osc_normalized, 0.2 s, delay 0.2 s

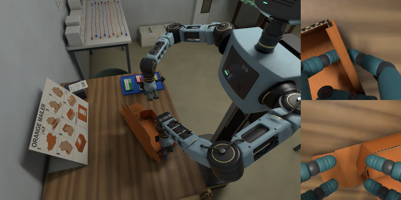R 455 -174 140, -2 10 -99, -17 98 11, 33, tips 18 -25 109, 19 25 110, -19 25 110, -19 -25 109. L 425 112 45, -7 17 -98, -3 98 17, 6, tips 18 1 129, 19 -21 125, -19 21 83, -19 44 131. Base. Camera 581 470 897, -13 -63 -76, -98 19 0

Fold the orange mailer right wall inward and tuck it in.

[-0.033, 0.052, -0.098, 0.057, 0.014, -0.023, 0.40, 0.000, 0.000, 0.000, 0.000, 0.000, 0.000, 0.000, 0.000, 0.000, 0.000, 0.000, 0.000, -0.002, 0.021, 0.002, 0.061, 0.017, -0.102, 1.00, 0.000, 0.000, 0.000, 0.000, 0.000, 0.000, 0.000, 0.000, 0.000, 0.000, 0.000, 0.000, 0.000, 0.000, 0.000]
